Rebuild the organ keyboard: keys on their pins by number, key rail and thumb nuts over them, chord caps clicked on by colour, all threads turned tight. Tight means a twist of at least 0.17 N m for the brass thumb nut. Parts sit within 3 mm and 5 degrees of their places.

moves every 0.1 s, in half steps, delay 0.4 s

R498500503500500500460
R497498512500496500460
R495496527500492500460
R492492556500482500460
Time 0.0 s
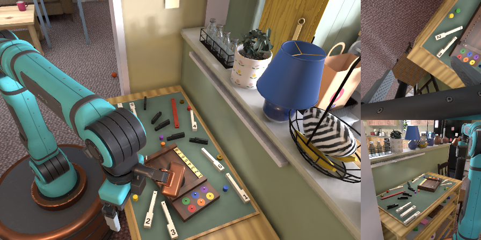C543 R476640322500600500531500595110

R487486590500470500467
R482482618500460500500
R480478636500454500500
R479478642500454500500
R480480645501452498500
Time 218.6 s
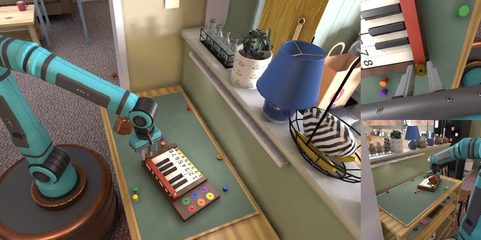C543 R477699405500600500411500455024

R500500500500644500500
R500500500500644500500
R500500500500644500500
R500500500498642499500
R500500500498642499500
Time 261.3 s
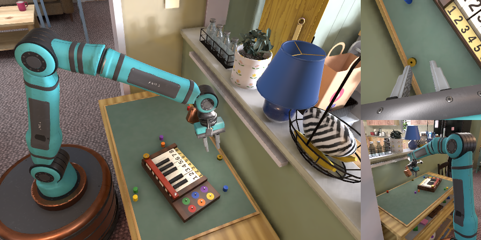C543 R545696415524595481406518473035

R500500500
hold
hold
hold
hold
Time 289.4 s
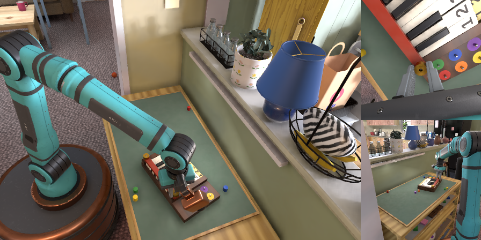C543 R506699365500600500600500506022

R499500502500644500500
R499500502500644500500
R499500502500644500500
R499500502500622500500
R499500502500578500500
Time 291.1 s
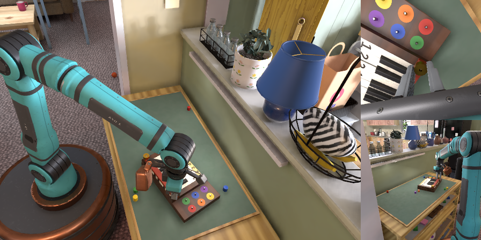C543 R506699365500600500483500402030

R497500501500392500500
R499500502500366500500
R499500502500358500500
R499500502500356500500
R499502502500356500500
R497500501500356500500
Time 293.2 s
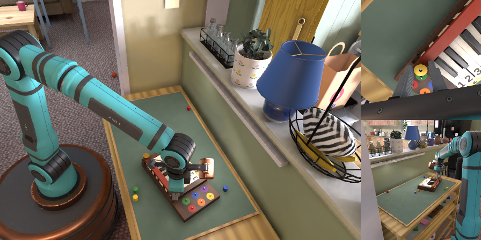C543 R506699365500600500481500598030

R499500502500358500500
R499500502500358500500
R499502502499358502500
R499502502499356502500
R499500502499356502500
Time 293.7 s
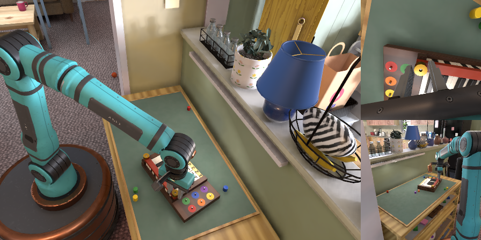C543 R506699365500600500405500532030

R498500499500378500500
R498500499500422500500
hold
hold
R499500502500498500496
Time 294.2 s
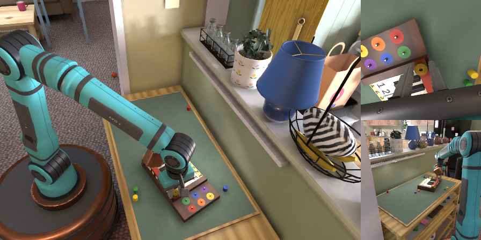C543 R506699365500600500424500435030

R499500502500500500500
R499500502500500500496
hold
R499502502500500500496
hold
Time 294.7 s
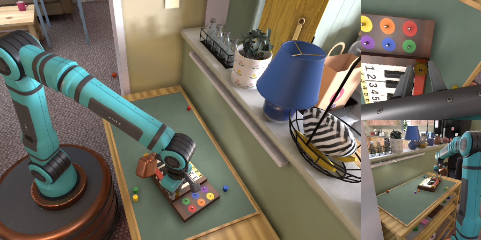C543 R506699365500600500442500418026

R497502501500522500500
R497502501500566500500
R497502501500608500500
R499502502500634500500
R499502502500640500500
R499502502500642500500
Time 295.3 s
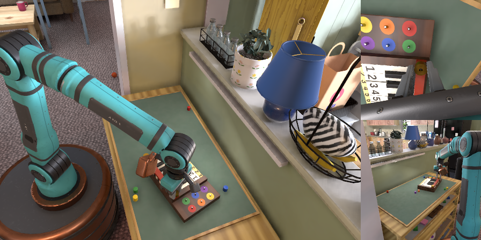C543 R506699365500600500433500426024

R497500501500642500500
R497500501500644500500
R497500501500644500500
R497500501500644500500
R497500501500644500500
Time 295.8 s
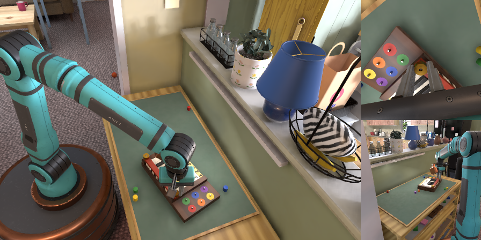C543 R506699365500600500401500516024

R497500501500644500500
R497500501500642500500
R497500501500642500500
R497500501500642500500
R497500501500644500500
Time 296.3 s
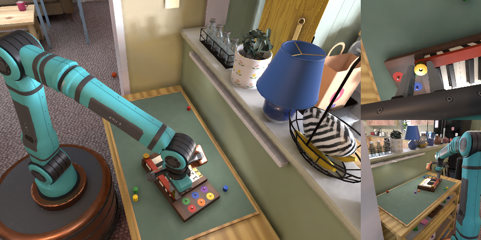C543 R506699365500600500464500593024

R497500501500644500500
R499500502500644500500
R499500502500644500500
R499500502500644500500
R499500502500644500500
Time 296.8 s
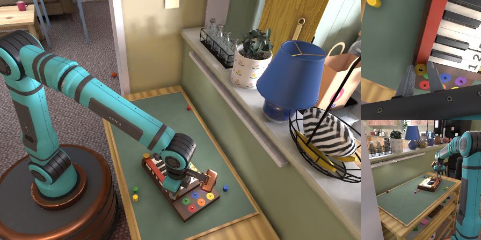C543 R506699365500600500562500578024

R497500501500642500500
R497500501500642500500
R497500501500642500500
R499500502500644500500
R499500502500644500500
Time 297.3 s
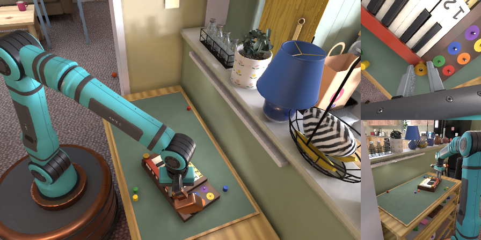C543 R506699365500600500599500485024

R499500502500644500500
R499500502500644500500
R499500502500622500500
R499500502500578500500
hold
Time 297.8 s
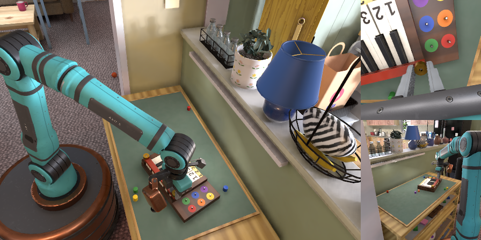C543 R506699365500600500537500407024

hold
R499500502500502500500
hold
hold
hold
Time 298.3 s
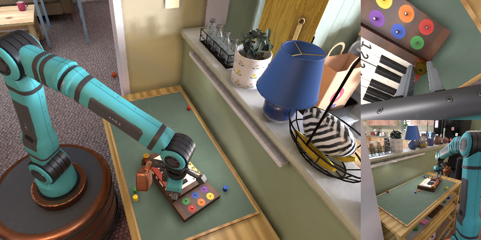C543 R506699365500600500483500402024

R499500502500500500510
R499500502500500500507
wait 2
R497500501500482500500
R497500501500444500500
R497500501500406500500
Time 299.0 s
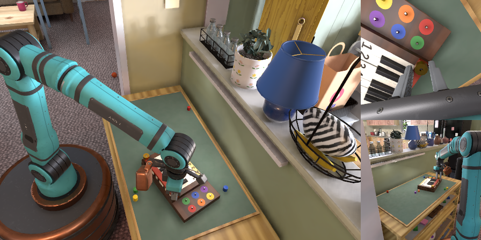C543 R506699365500600500482500402031

R500500500500384500500
R500502500500378500500
R499502502500376500500
R497500501498376499500
R497500501498376499500
R497500501498376499500
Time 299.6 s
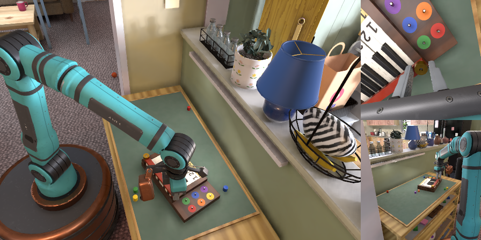C543 R506699365500600500533500406031

R499502502500376500500
R499500502500376500500
R499500502500376500500
R497500501501376498500
R497500501501376498500
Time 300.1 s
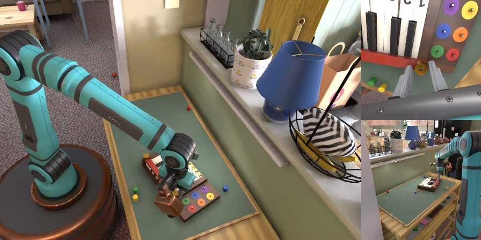C543 R506699365500600500595500468031

R498500499501396498500
R500500500500432500500
hold
R499502502
R497502501500500500496
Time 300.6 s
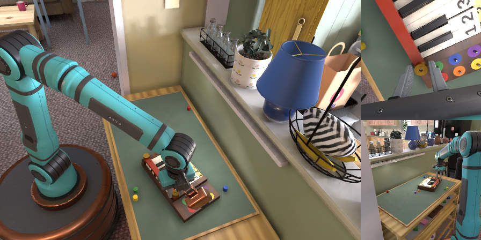C543 R506699365500600500584500554031

hold
R497500501500502500496
R499500502
R499500502500500500496
hold
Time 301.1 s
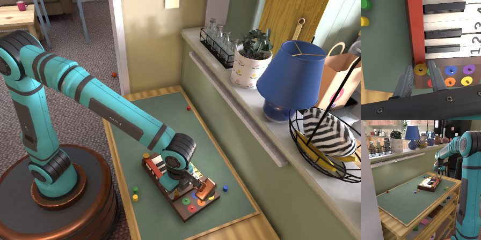C543 R506699365500600500571500571027

R499500502500516500496
R499500502500548500500
R499500502500580500500
R499500502500600500500
R499500502500590500500
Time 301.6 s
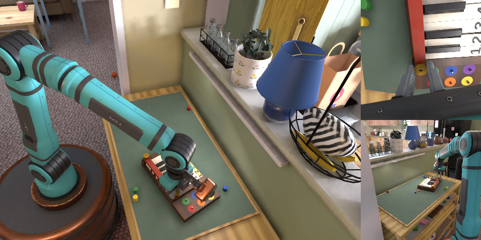C543 R506699365500600500572500569023

R499500502500560500500
hold
hold
hold
hold
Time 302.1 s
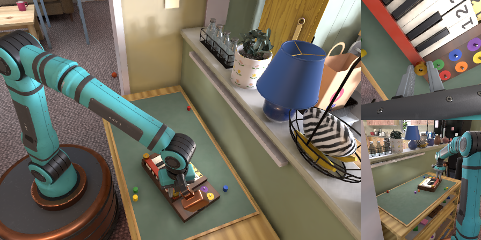C543 R506699365500600500598500518023

R499500502500536500500
R499500502500572500500
R499500502500602500500
R497500501500610500500
R497500501500610500500
R497500501500606500500
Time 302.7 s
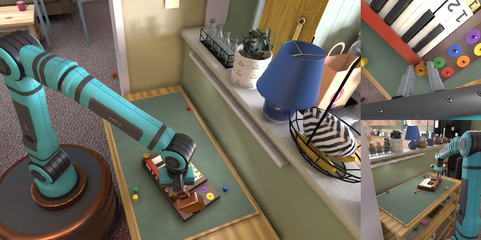C543 R506699365500600500600500499023

R499500502500576500500
hold
hold
hold
hold
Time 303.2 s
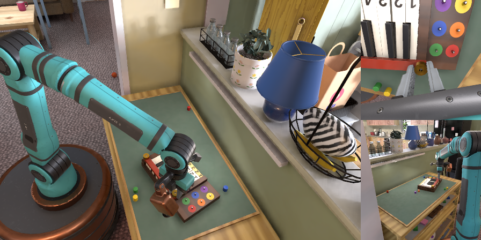C543 R506699365500600500572500430023

R497500501500544500500
R497500501500582500500
R497500501500582500500
R497500501500548500500
hold
hold
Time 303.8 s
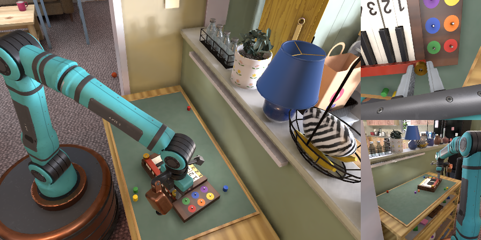C543 R506699365500600500560500420023

hold
R497500501499528502500
R497500501499558502500
R497500501500582500500
R499500502500582500500
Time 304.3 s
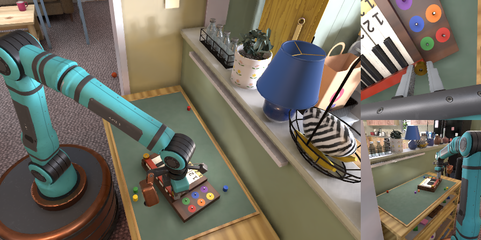C543 R506699365500600500534500406023

R499500502500560500500
hold
hold
hold
hold
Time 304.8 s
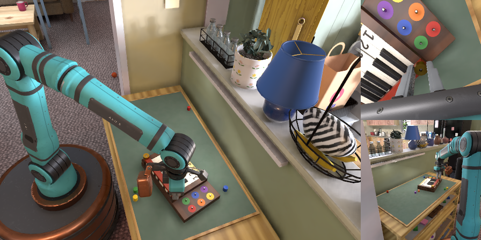C543 R506699365500600500491500400023

R497500501500500500510
R497500501500500500507
hold
R499500502
R499500502500476500500
